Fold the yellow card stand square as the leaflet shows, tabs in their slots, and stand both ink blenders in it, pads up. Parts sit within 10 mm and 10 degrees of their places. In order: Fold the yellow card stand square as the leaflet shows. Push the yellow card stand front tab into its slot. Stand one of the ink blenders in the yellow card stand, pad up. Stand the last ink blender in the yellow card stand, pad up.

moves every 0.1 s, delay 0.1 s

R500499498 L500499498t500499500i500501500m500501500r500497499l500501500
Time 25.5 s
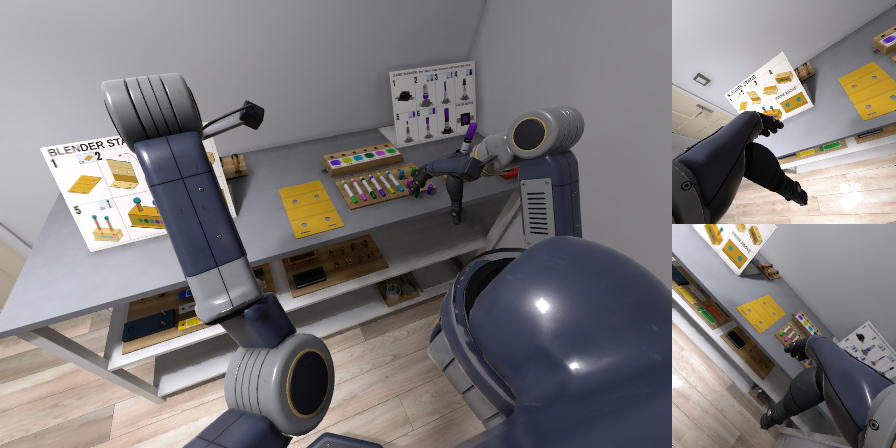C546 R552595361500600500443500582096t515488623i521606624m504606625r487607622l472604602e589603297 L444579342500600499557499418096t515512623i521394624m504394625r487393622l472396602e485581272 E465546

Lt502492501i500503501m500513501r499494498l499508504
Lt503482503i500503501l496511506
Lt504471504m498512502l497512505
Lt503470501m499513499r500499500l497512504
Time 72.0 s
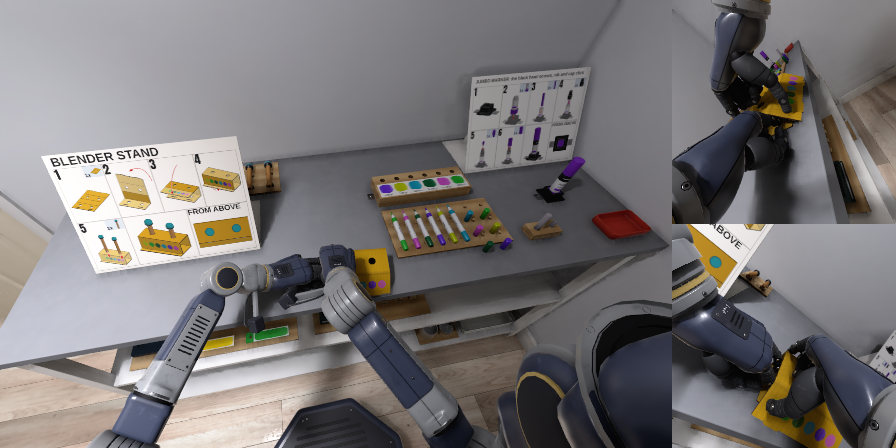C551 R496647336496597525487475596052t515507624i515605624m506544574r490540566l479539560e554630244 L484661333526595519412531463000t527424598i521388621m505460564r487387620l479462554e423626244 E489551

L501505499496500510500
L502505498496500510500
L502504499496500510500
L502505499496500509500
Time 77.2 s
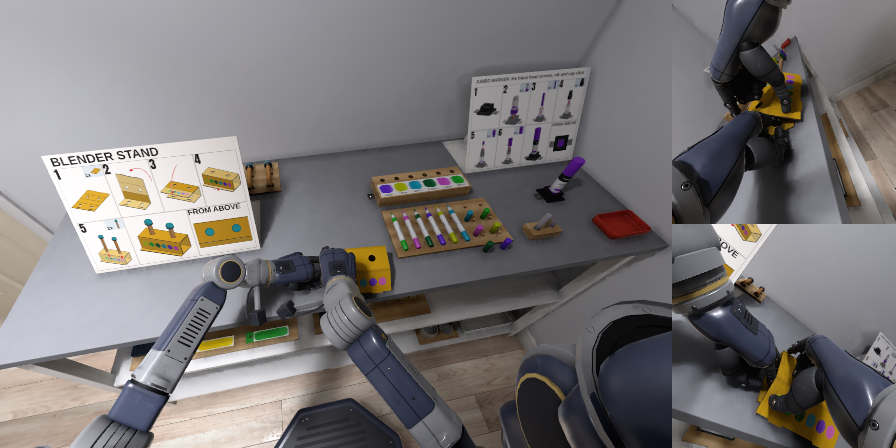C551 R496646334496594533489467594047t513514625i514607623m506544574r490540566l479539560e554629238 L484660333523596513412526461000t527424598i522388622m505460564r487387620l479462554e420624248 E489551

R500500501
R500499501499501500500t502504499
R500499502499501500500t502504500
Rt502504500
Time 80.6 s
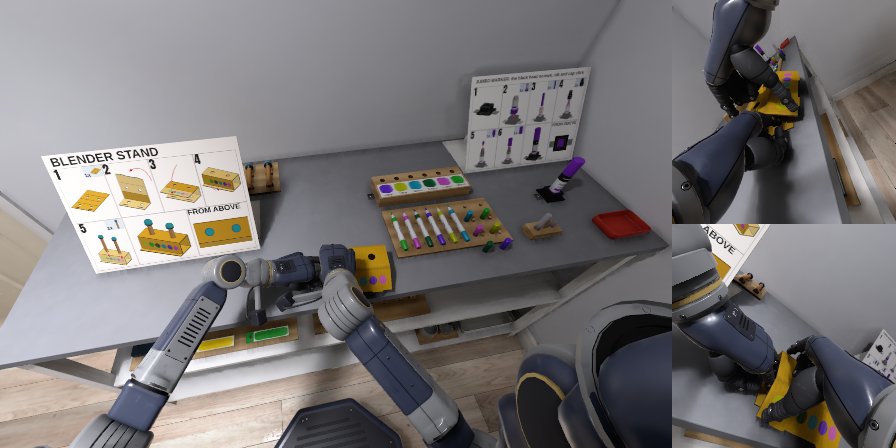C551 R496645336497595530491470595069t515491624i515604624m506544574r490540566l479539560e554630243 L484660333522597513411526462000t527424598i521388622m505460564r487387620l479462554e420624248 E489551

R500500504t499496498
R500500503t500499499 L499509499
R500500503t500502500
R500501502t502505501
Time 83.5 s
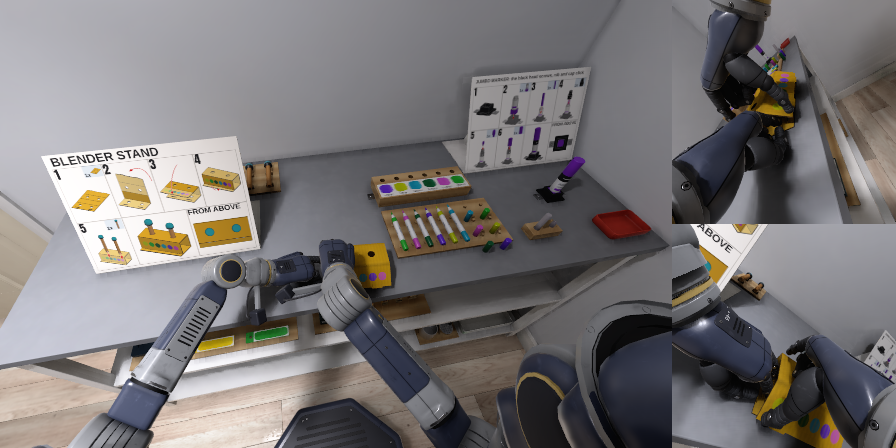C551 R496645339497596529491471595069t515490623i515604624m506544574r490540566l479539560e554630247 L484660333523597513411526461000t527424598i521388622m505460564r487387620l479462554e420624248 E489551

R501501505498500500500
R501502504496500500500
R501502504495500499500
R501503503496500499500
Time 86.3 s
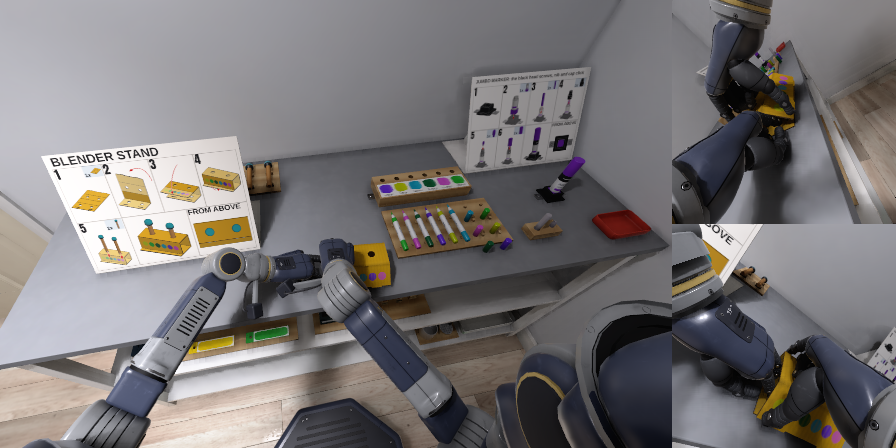C551 R496647340497597524491476597068t515491623i515604624m506544574r490540566l479539560e554630251 L484660334524597509410525466000t527424598i521388622m505460564r487387620l479462554e418622252 E489551

Lr501501500
hold
Rt499503500 Lr501500500
L500508498r500500501
hold
Lr499500501
Rt500502501 Lr498500500
hold
Lr498500499
hold
Lr500501499
Lr501501500
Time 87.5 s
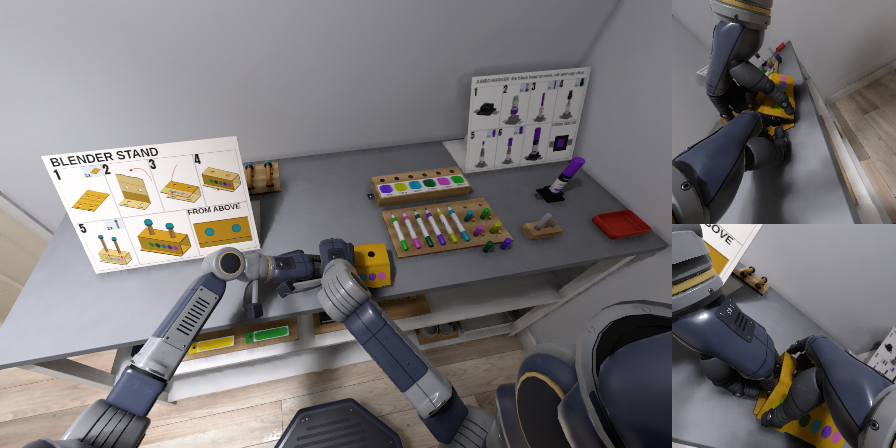C551 R496647340497597524491476597068t515491623i515604624m506544574r490540566l479539560e554630251 L484660333523597509410525466000t527424598i521388622m505460564r486388619l479462554e418622252 E489551

Lr502500500
Lr503499501
Lr504500501
hold
Rt500504500 Lr501501501
Lr499502501
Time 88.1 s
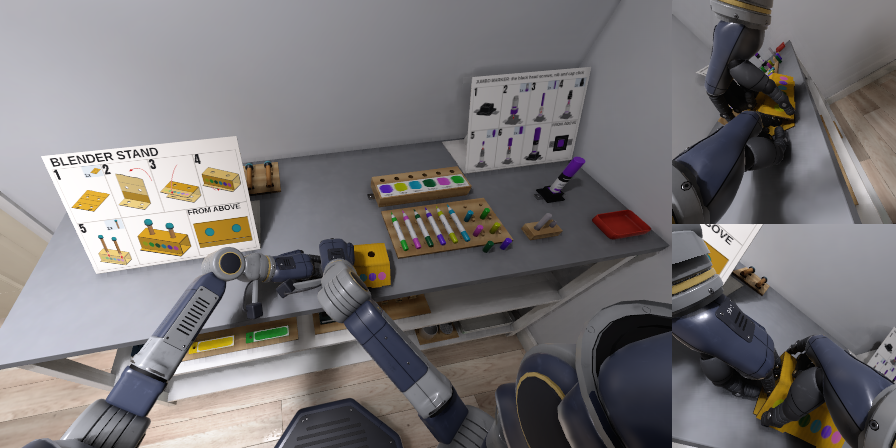C551 R496647340497597524491476597068t515491623i515604624m506544574r490540566l479539560e554630251 L484660333523597509410525466000t527424598i521388622m505460564r489387620l479462554e418622252 E489551

Rt500503500 Lr497502500
Lr495501499
Lr494500499
Lr495500499
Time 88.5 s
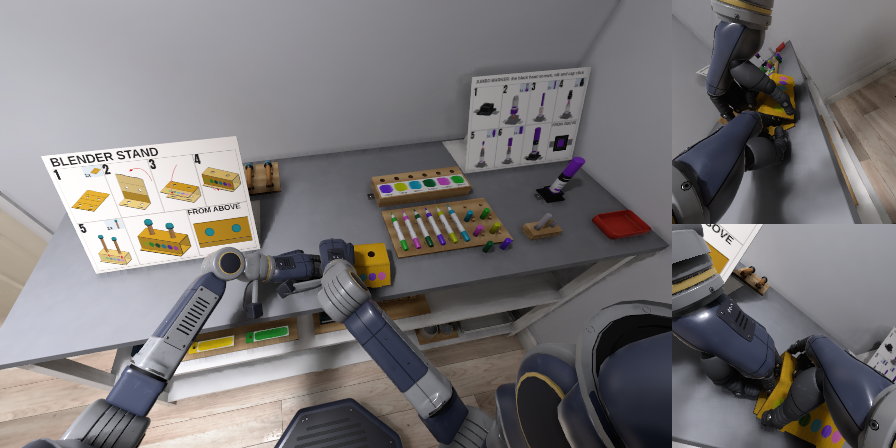C551 R496647340497597524490476597068t515491623i515604624m506544574r490540566l479539560e554630251 L484660333523597509410525466000t527424598i521388622m505460564r486388620l479462554e418622252 E489551

Lr498500500
Lr502500500
Lr507499501
Lr506500501
Rt501503502
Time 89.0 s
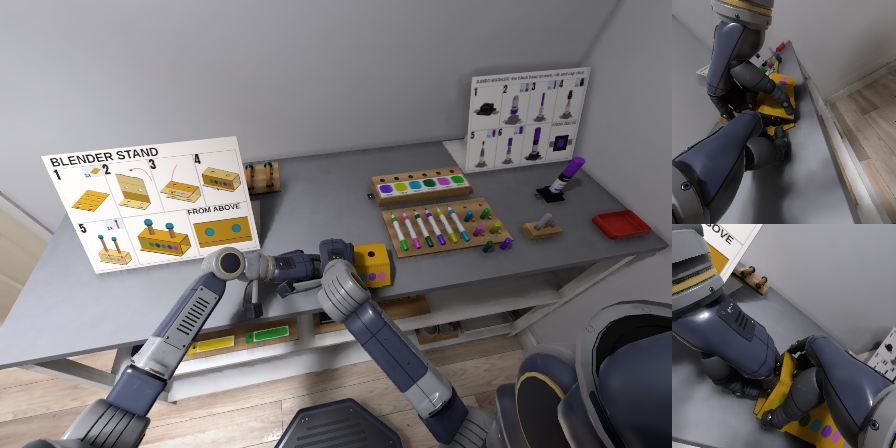C551 R496647340497597524490476597068t515491623i515604624m506544574r490540566l479539560e554630251 L484660333523597509410525466000t527424598i521388622m505460564r485387619l479462554e418622252 E489551

Rt510516502 Lr500501500
Lr498502500
Lr497502500
Lr496502500
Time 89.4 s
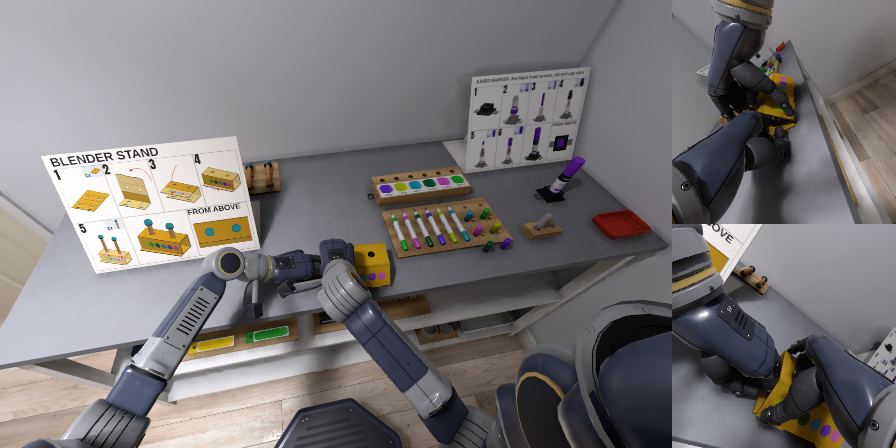C551 R496647340497597524490476597064t519495624i515604624m506544574r490540566l479539560e554630250 L483660334523597509410525465000t527424598i521388622m505460564r488387620l479462554e418622252 E489551

Rt505510501
Ri500498501
Rt504509501 Lr501500501
Rt505510501i500499500 Lr503500501
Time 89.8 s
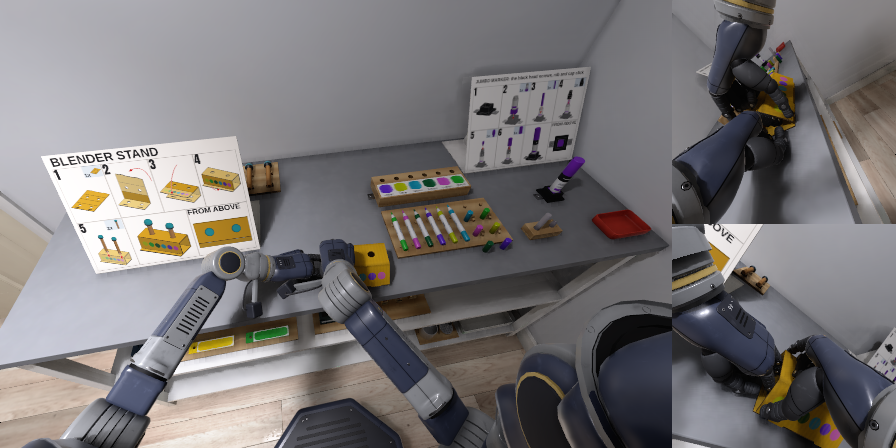C551 R496647340497597524490476597062t520497624i515605624m506544574r490540566l479539560e554630250 L483660334524597509410525465000t527424598i521388622m505460564r484388619l479462554e417622253 E489551

Lr506501501
Lr507500501
Lr506500500
Ri500501500 Lr502500500
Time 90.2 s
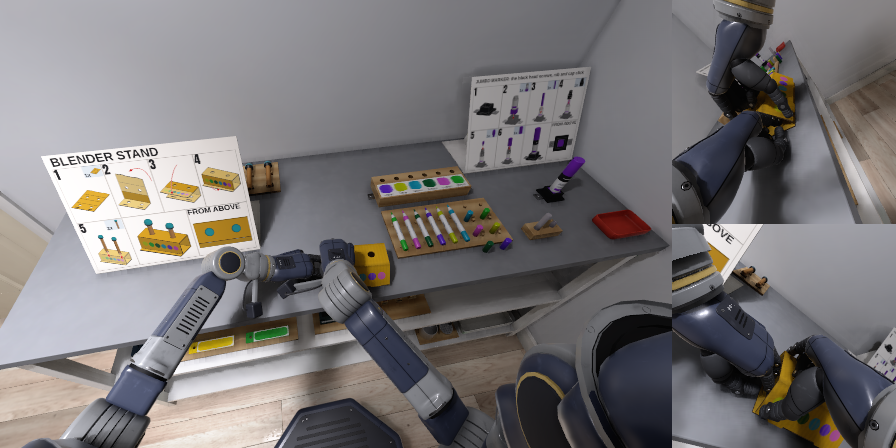C551 R496647340497597524490475596062t521497624i515604624m506544574r490540566l479539560e554630250 L483660334523597509410525465000t527424598i522388622m505460564r489388620l479462554e417622253 E489551

Lr497500499
R499501501501501500500 Lr493500499
R499501502502501500500 Lr492499499
R499502504503500501500 Lr493501499
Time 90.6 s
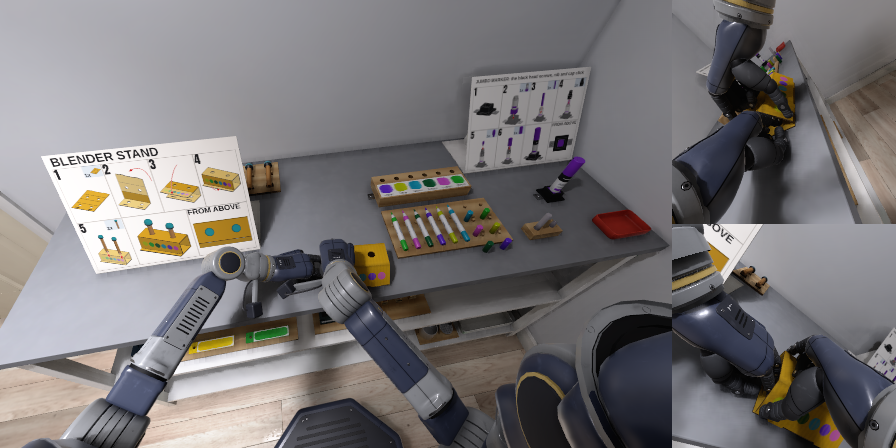C551 R496647340497597525490475596062t521497624i515604624m506544574r490540566l479539560e554630250 L483660334523597509410525465000t527424598i522388622m505460564r489387619l479462554e417622253 E489551

R499502505503500501500 Lr499501500
R499501505 Lr503501501
R499500505503501501500
hold
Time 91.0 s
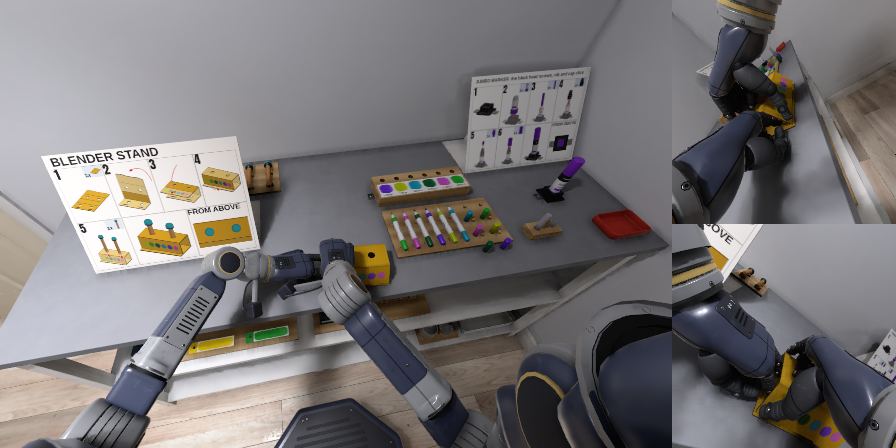C551 R496648341497596527490473596062t521497624i515604624m506544574r490540566l479539560e554630250 L483660334524597509410525465000t527424598i521388622m505460564r484387619l479462554e417622253 E489551

Lr502500500
R500500500500500500500 L500500500500500500500r503501500
hold
hold
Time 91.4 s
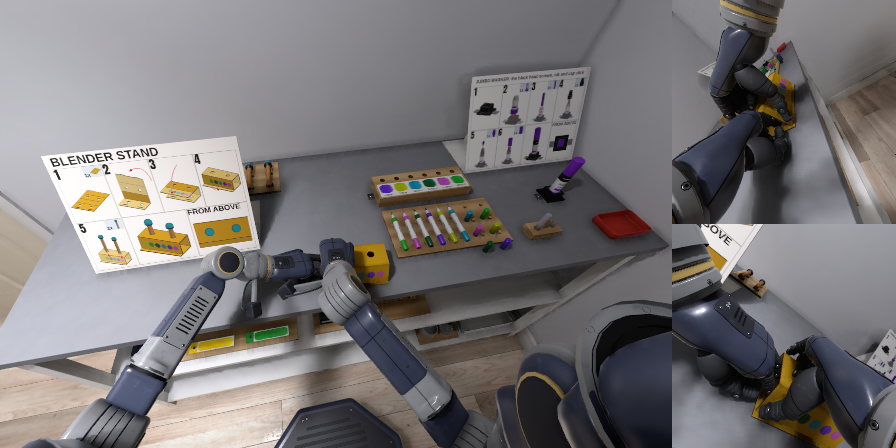C551 R496648341497596528490472596061t523498624i515604624m506544574r490540566l479539560e554630249 L483660334526596509410527465000t527424598i521391623m505460564r487388620l479462554e418622252 E489551

Li500513504r500497499
Lr499495498
L501502497r498493498
L502506495500502506500r497492497
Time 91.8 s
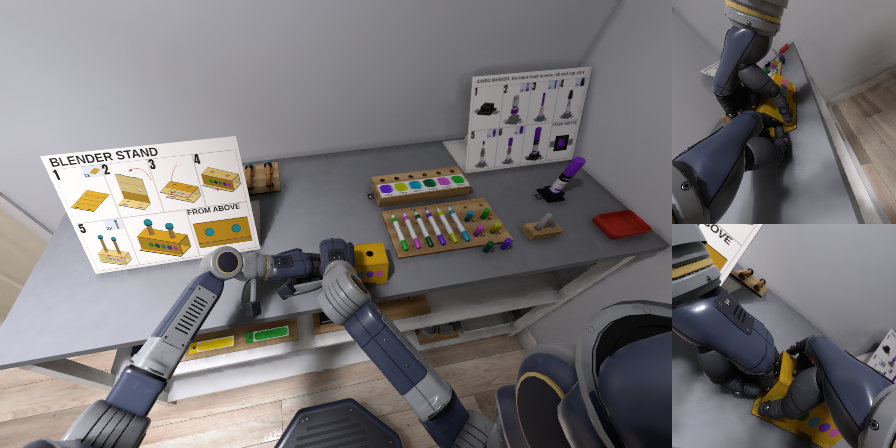C551 R496648341497596527490472596060t524499624i515604624m506544574r490540566l479539560e554630249 L483659334526596509411527464000t527424598i521392623m505460564r488389620l479462554e418622252 E489551

L503509493500503508500
L504510493500503507500
R500500501502500500500 Lr500499498
R500500503 Lr503500499
